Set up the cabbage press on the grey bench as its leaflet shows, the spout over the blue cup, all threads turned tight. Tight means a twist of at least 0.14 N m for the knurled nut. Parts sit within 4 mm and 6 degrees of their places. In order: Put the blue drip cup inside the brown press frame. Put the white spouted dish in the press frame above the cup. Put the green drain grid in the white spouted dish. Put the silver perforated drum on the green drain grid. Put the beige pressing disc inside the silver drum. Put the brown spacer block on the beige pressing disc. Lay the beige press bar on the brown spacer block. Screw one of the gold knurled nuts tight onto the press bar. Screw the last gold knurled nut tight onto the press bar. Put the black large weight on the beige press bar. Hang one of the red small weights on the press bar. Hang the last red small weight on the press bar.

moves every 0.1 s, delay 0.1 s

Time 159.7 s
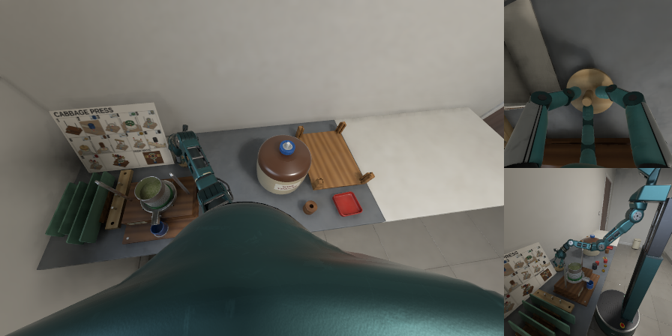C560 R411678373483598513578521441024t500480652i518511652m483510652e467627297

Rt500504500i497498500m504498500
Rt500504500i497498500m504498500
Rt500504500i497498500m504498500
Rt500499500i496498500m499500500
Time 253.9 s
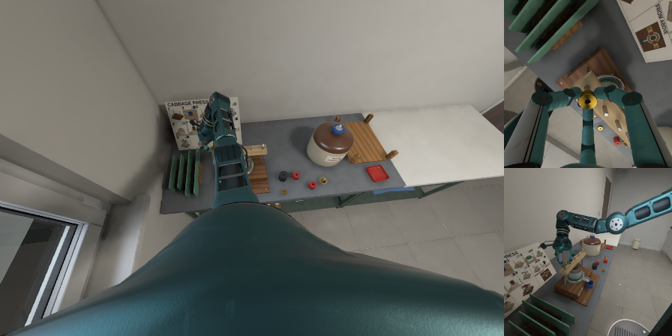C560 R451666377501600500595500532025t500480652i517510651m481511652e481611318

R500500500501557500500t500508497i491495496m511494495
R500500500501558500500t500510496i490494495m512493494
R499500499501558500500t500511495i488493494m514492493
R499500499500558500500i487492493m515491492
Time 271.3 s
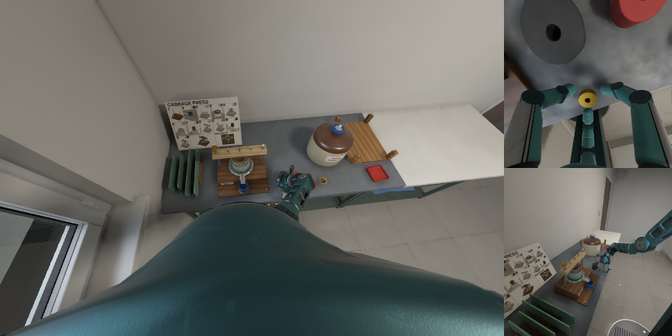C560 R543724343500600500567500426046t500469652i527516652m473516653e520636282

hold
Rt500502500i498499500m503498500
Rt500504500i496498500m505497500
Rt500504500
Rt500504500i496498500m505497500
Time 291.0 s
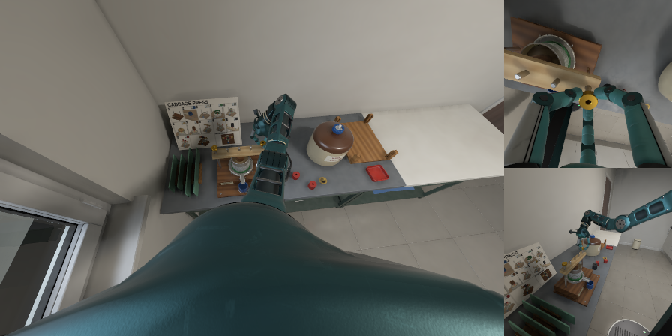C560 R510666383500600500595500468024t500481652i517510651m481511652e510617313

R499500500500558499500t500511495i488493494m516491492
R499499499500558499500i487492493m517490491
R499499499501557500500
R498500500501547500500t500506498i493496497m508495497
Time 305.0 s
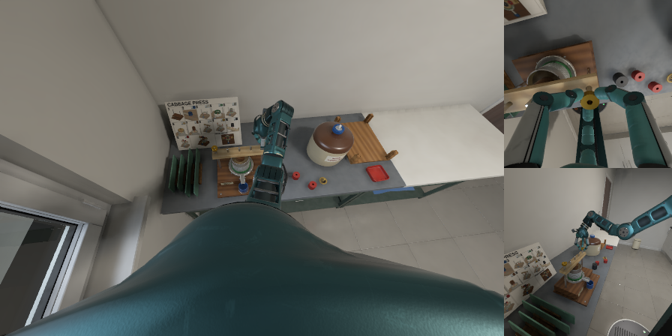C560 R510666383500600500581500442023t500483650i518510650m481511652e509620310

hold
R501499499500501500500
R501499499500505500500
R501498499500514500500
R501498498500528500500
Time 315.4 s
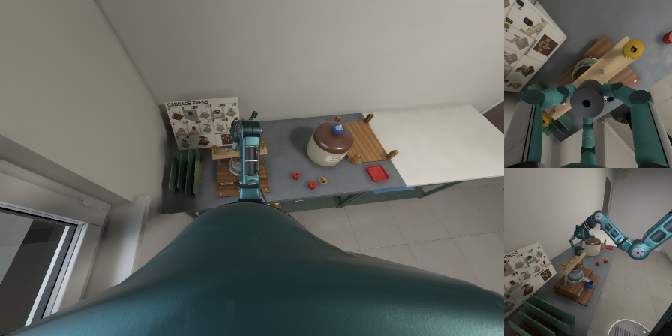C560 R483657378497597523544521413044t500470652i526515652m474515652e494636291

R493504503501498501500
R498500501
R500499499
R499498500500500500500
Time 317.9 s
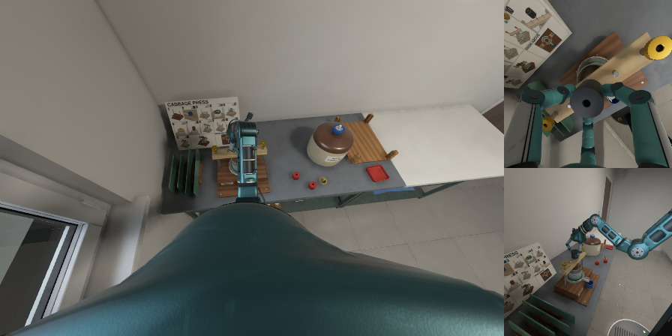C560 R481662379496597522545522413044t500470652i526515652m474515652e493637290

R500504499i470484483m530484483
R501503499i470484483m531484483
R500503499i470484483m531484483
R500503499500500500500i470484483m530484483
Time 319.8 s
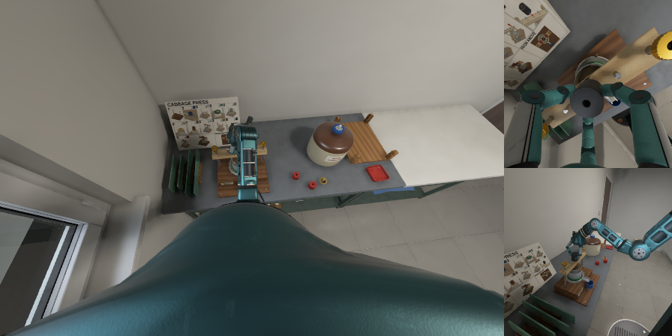C560 R481667379495597522545522413044t500470652i526515652m474515652e493637289

Ri470485483m531485483
Ri470485483m531485483
Ri470485483m531485483
Ri470485483m531485483
Ri469485483m531485483
R500499499t500513496i482491493m518491493
Rt500501500i498499500m502499500
Rt500499500i501500500m499500500
Rt500499500i501501500m499501500
Rt500499499i501501499m499501499
Rt500498499i501501499m498501499
Rt500494500i505503500m495503500
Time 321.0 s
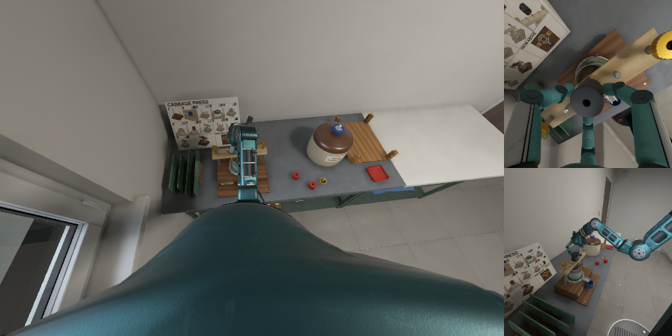C560 R481667379495597522545522413050t500467652i529517652m471517652e493637289

hold
hold
Rm498501500
hold
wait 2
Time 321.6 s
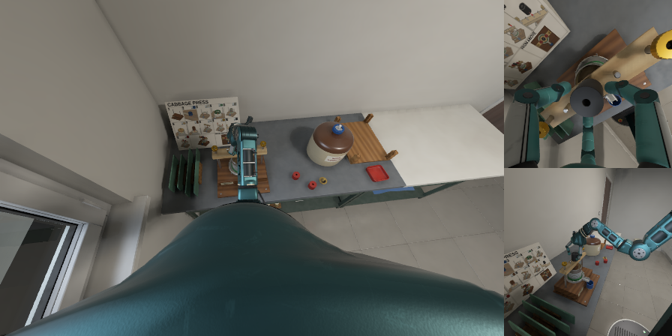C560 R481667379495597522545522413061t500461652i533519652m466519652e493637289

hold
R500501501
hold
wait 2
R500490500
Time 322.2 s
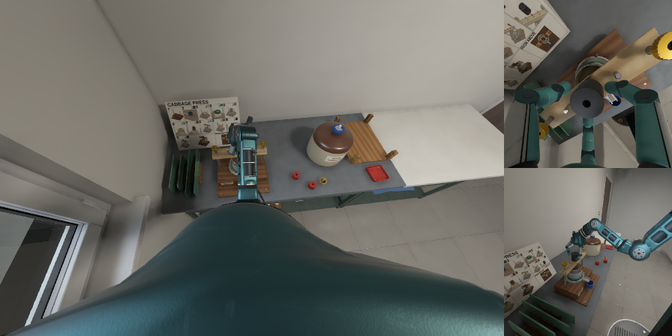C560 R481667379495597522545522413061t500461652i533519652m466519652e493637289

R500480500
R502471500t500503500i496497499m505497499
R507470499500502500500t500500501i500500501m501500500
R524481497501508500500
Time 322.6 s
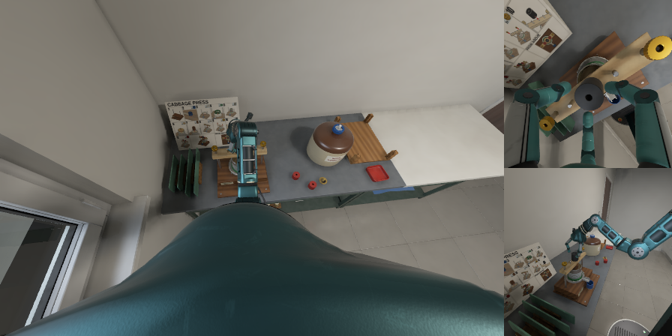C560 R481659379495597522545522413057t500463652i532518652m468518652e494636292

R541496494503514500500t500499500i502501500
R551507492504518500500
R553510492505519500500
R553512492505518499500
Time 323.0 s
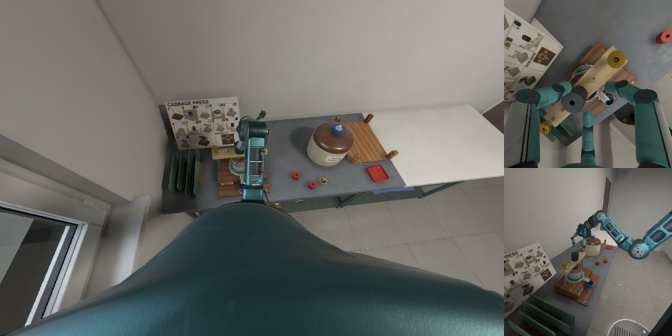C560 R498657377500596527527526407060t500462652i533519652m467519652e498639286

R552514492505518499500
R551516493504517499500
R550518493504517499500
R550520493504516499500
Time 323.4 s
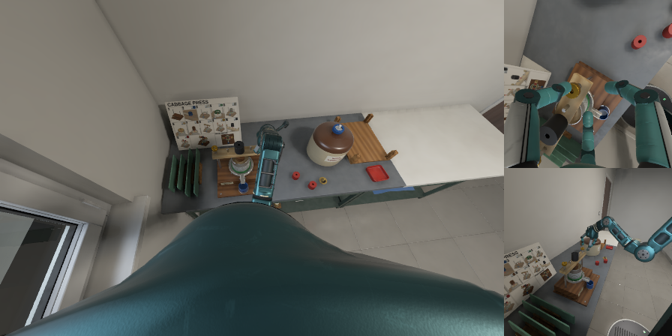C560 R520663374508594532503532405060t500462652i533519652m467519652e502641279

R549522492503514500500
R548525493502512500500
R545528493501511501500
R542533494501509502500
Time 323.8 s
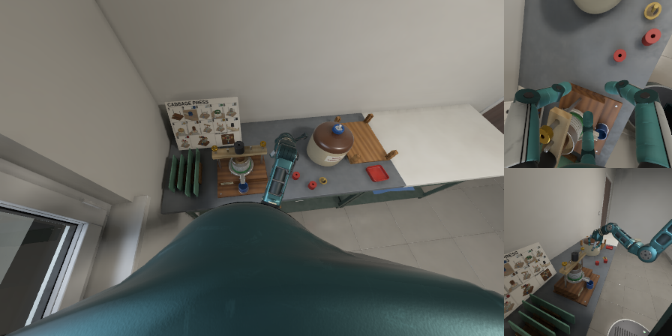C560 R540672371514593534485536408060t500462652i533519652m467519652e506642276

R540535494501506503500
R538535494500505504500
R534532495500504504500
R526526496500503503500
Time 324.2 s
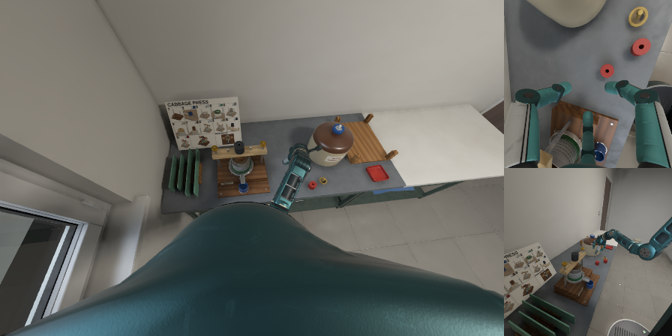C560 R556687368512594533474535410060t500462652i533519652m467519652e512641277

R517519497500502501500
R508509498
R502503499
hold
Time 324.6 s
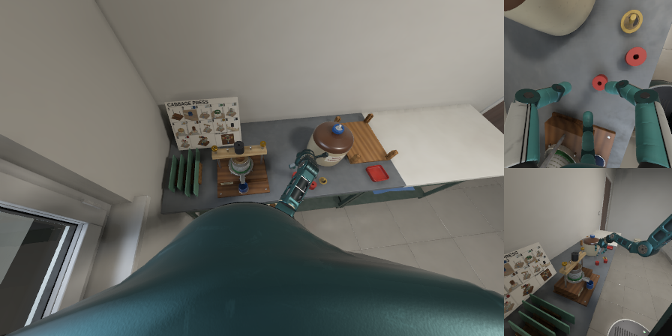C560 R562693367511594532472534410060t500462652i533519652m467519652e514640278

hold
R500502500
R500509500e500509500
R500517500e500518500
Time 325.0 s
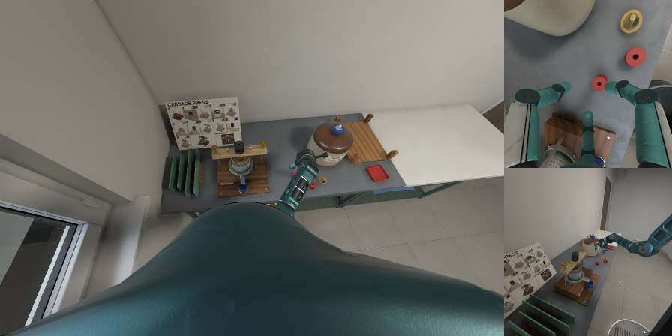C560 R563694367511594532472534410060t500462652i533519652m467519652e514640278

R499524500e500523500
R500525501e500522500
R500524500e500522500
R500517500e500522499
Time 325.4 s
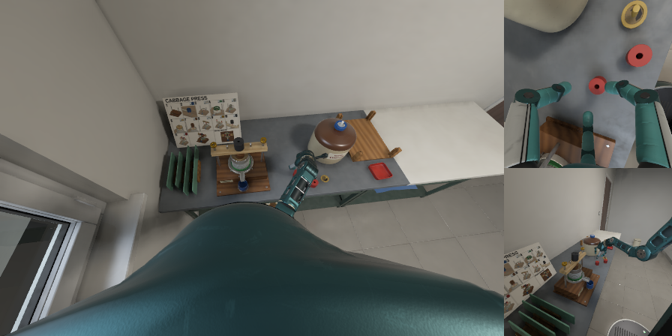C560 R562695367511594532472534410060t500462652i533519652m467519652e514641278

R500509500e500515499
R500502500e500505500
hold
hold
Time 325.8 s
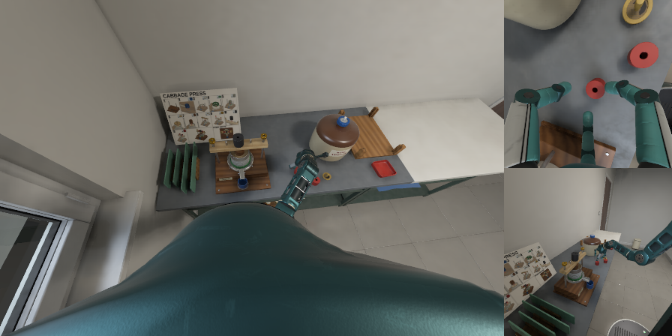C560 R562693367511594532472534410060t500462652i533519652m467519652e514640278

hold
R499511500500500501500
R499521499
R499528499
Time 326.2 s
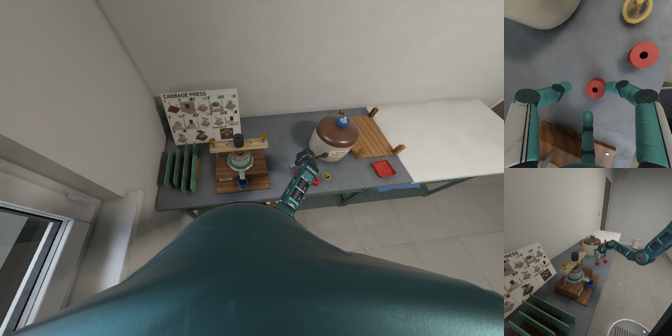C560 R562696367510594532471534410060t500462652i533519652m467519652e515640279

R500527500501501500500
R500523500
R500517499
R500510499
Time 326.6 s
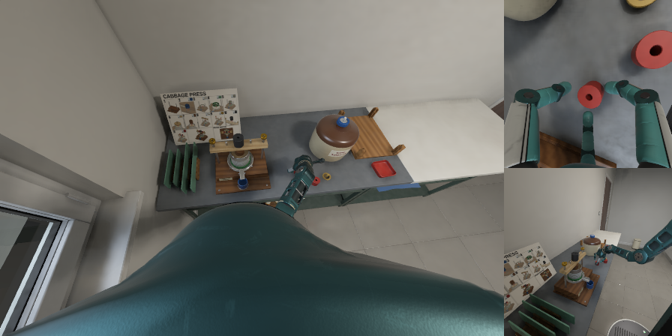C560 R562706367510594533471534411060t500462652i533519652m467519652e516639280

hold
hold
hold
Rt500505500i496498500m504498500
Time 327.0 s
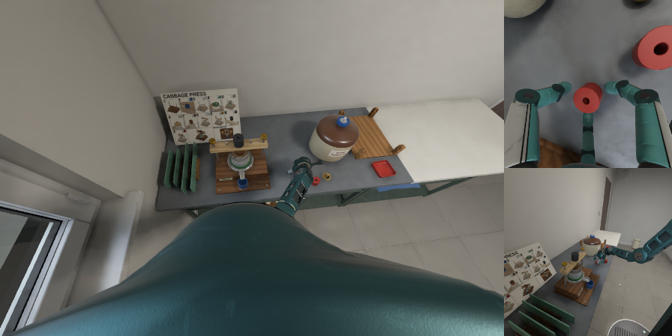C560 R562708367510594533471535411060t500462652i533519652m467519652e516638280

hold
Rt500505500m504498500
Rt500505500i496498500m504498500
Rt500504500m504498500
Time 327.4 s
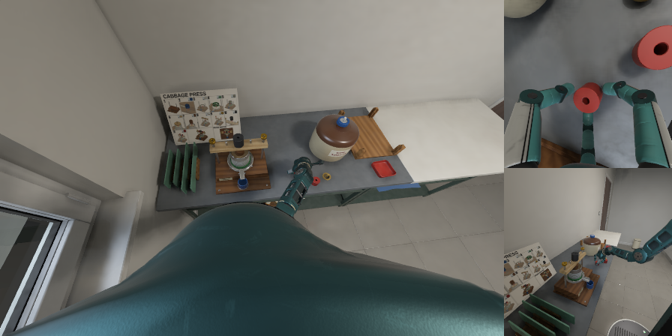C560 R562708367510594533471535411049t500468652i529517652m472516652e516638280

Rt500505500i497498500m504498500
Rt500499500i497498500m504498500
Rt500499500i497498500m504498500
Ri497498500m504498500
Ri497498500m499500500
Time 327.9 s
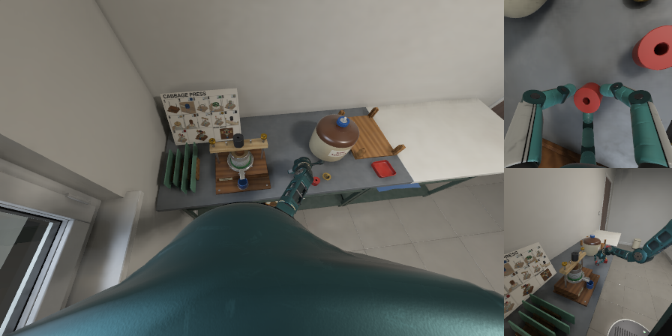C560 R562708367510594533471535411042t500469653i525514652m476514653e516638280

Rt500503499m503498499
Rt500509497i491495496m510494495
Rt500514495i484491492m518490492
Rt500515495i482489491m519489491
R500495500
R500487500t500514495
R500481500
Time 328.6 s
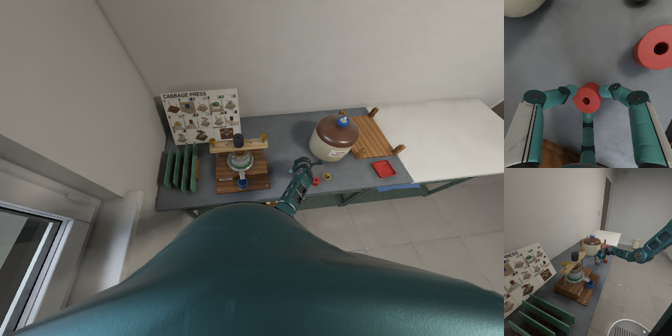C560 R562707367510594533471534411037t500472652i523513651m478513652e515639280

R500481500
R499485500
R500490500
hold
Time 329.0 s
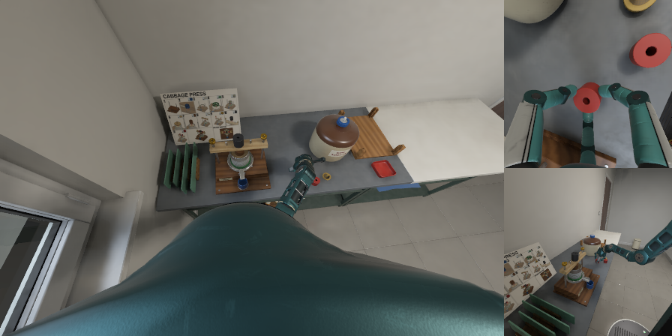C560 R562700367510594533471535411037t500472652i523513651m478513652e515640278

hold
R500499500
hold
hold
R492490499500498500500
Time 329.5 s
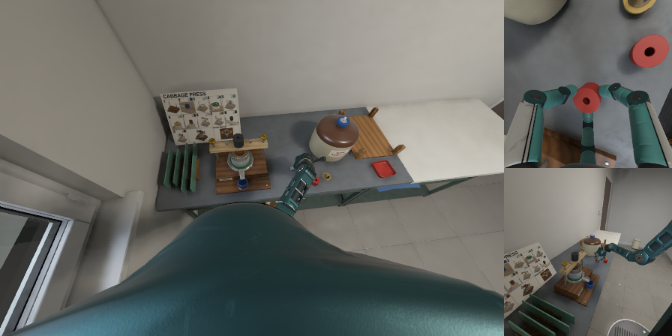C560 R562700367510594533471534411037t500472652i523513651m478513652e514640278

R482480499500495500500
R472469498499493500500
R465462497499492500500
R461458497500491500500
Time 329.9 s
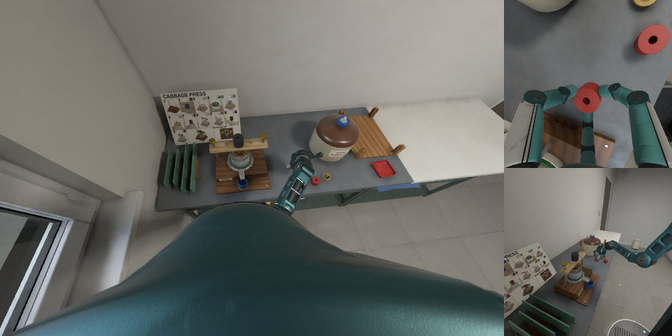C560 R552689366508594533478534408037t500472652i523513651m478513652e510642274

R460457497500490500500
R460456497499489500500
R460457497499490500500
R459457498499490500500m519491492
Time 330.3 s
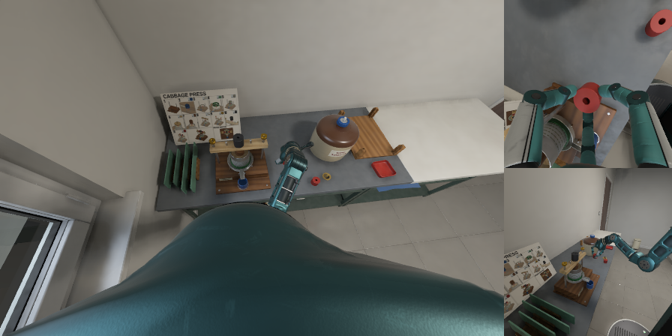C560 R535672365504594533492534406037t500472652i523513651m478513652e505643272

R459457499499490500500m519491491
R458457501499490500500m519491491
R456459504499489501500m519491491
R454464510499489500500m519491491
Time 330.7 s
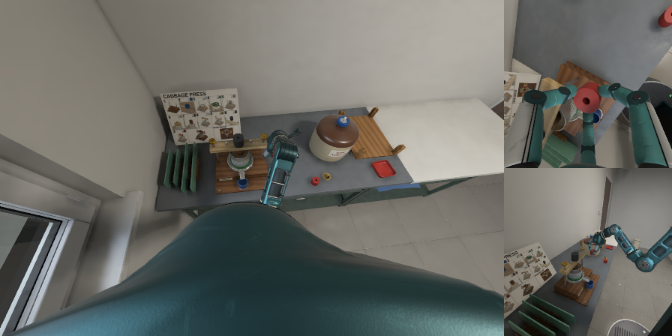C560 R518655365499595533505533406037t500472652i523513651m478513652e503642277

R454470517499490500500i482491492m519491491
R456483526499491500500m519491491
R461494531500493500500i482491492m519491491
R471500527500495500500i482491492m519491491
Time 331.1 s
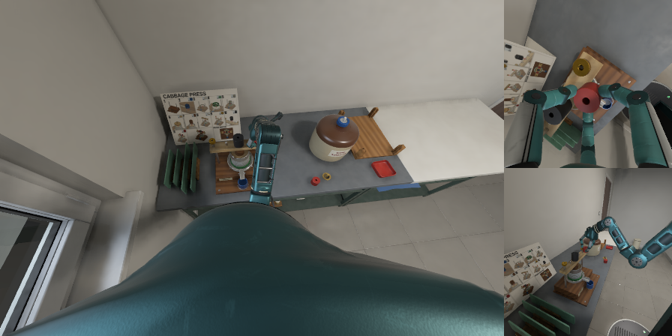C560 R500647375496595531517531407037t500472652i523513651m478513652e499638288

R481500519i482491492m519491491
R491500510500498500500i482491492m519491491
R497499504i482491492m519491491
R500498501i482491492m519491491
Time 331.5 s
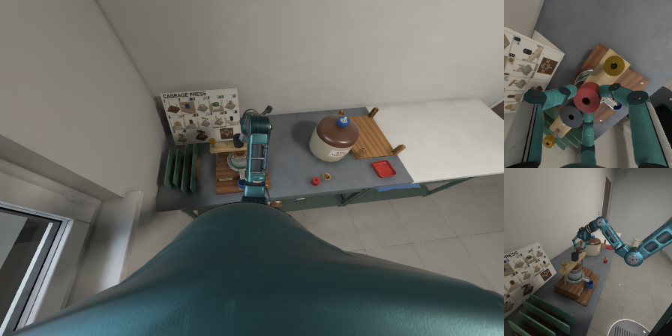C560 R495648380495595531521531407037t500472652i523513652m478513652e498636292

R500499500501500501500i482491492m519492491
Ri482491492m519492491
Ri482491492m519492491
Ri482491492m519492491
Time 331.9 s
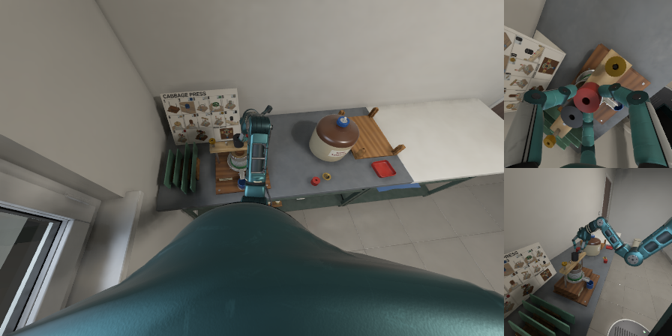C560 R495648381495595531520532407037t500472652i523513652m478513652e498636292

Ri482491492m519492491
Ri482491492m520492491
R500499499499500500500i482491492m520492491
R500500499i482491492m520492491
R500501500498500500500i482491492m520492491
R500501500498500500500i482491492m520492491
R500502500i482491492m520492491
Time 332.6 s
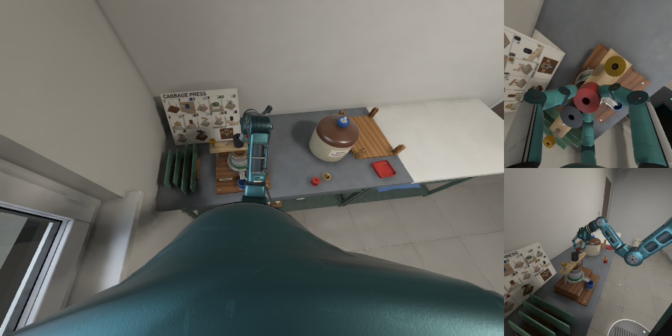C560 R495649381494596529520530407037t500472652i523513652m478513652e498635293

R500503499i482491492m520492491
R500504499i482491492m520492491
R500504499i482491492m520492491
R500504499i482491492m520492491
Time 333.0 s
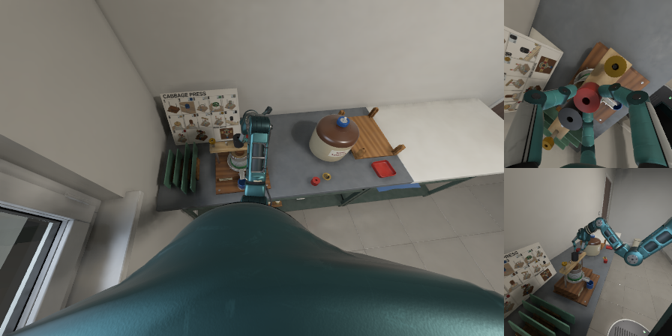C560 R495650381495596529520529407037t500472652i523513652m478513652e498636292

R500504499i482491492m520493491
R500504500i482491492m520493491
R500505500i482491492m520493491
R500505499i482491492m520493491
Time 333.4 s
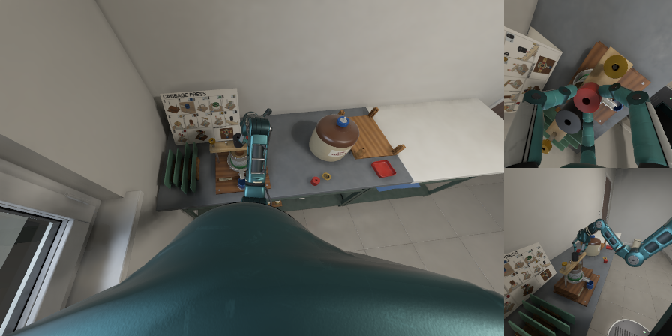C560 R495652381495596529520529407037t500472652i523513652m478513652e498636291

R500504499i482491492m520493491
R500504499i482491493m520493491
R500504500i482491493m520493491
R500504499i482491492m520493491
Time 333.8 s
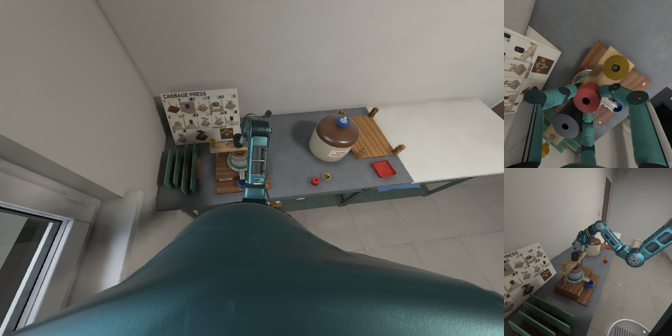C560 R495655380494596529520529407037t500472652i523514652m478513652e498637290

R500504500i482491492m520493491
Ri482491492m520493491
Ri482491492m520493491
R500501500499500500500i482491492m520493491
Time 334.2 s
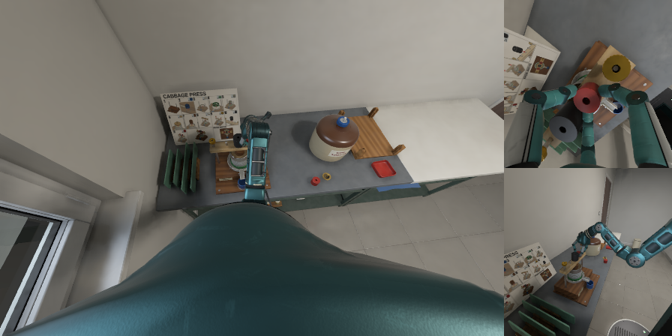C560 R495656381494596529520529407037t500472652i523513652m478513652e497637290

Ri482491492m520493491
Ri482491491m520493491
R500499500i482491491m520494491
Ri482491491m520494491
Ri482491492m520494491
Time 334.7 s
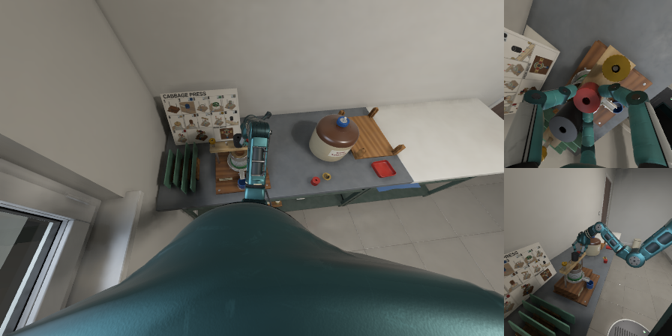C560 R495656381494596528520529406037t500472652i523513652m478513652e498637290

Ri482491492m520494491
Ri482491492m520494491
Ri482491491m520494491
Ri482491491m520494491
Ri482491491m520494491
Rt500513495i482492492m519493492
R500500500t500506498i491496497m510497497
Rt500499500i500500501m500500501
Ri501500500m499500500
Rt500499500i501501500m499501500
Rt500498500i501501499m499501499
Rt500497500i502501499m497501499
Rt500497500i503501500
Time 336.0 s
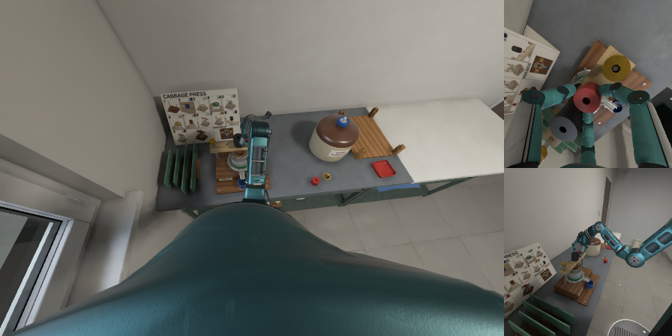C560 R495656381494596528520529406043t500469652i526515652m476514652e498637290

Rt500499500m497502500
Ri502501500m497502500
Ri502501500m497501501
Rt500499500
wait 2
R500498500
R500490500
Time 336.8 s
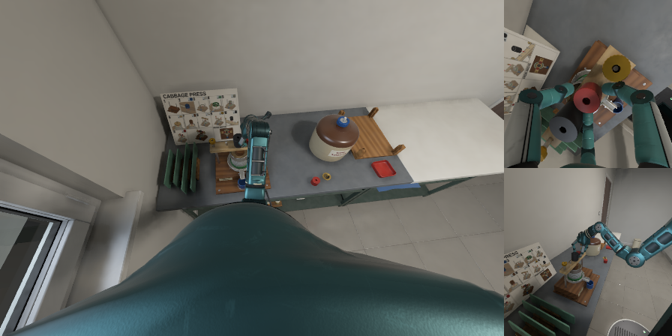C560 R495656381494596528520529406051t500466652i529517652m471517653e498637290

R502481498t500497500i503502500m497502500
R508477492501502499500t500496500i504502500m496502500
R517480484502504498500
R528490473503507497500
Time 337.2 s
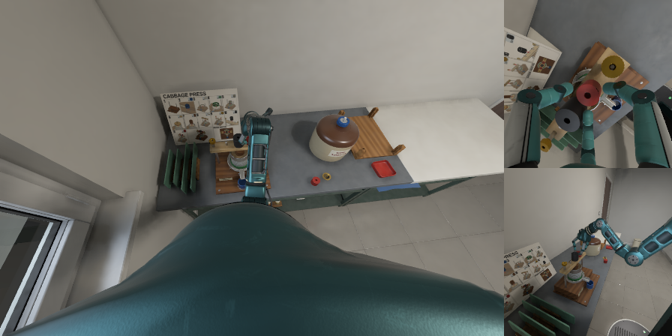C560 R497649378496596529519530406057t500463652i532518652m468518653e499637290

R537500465503509496500
R540506462503509495500
R541508462503509495500
R542511464503510495500
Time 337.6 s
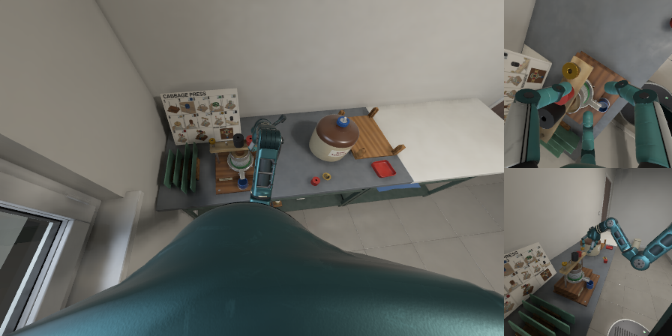C560 R512648365505594534510533406059t500462652i533519652m467519653e501643277

R543513467502510496500
R545517472501509497500
R547520477500509497500
R548524483498509498500
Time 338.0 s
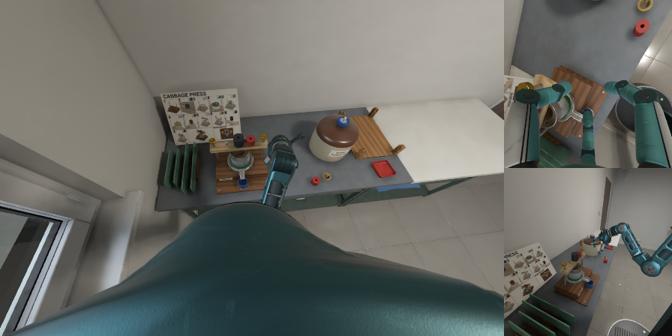C560 R531654352514592536499536407059t500462652i533519652m467519653e502646264

R548526488497508500500
R547529494496508501500
R546531498496507502500
R546533503495507503500
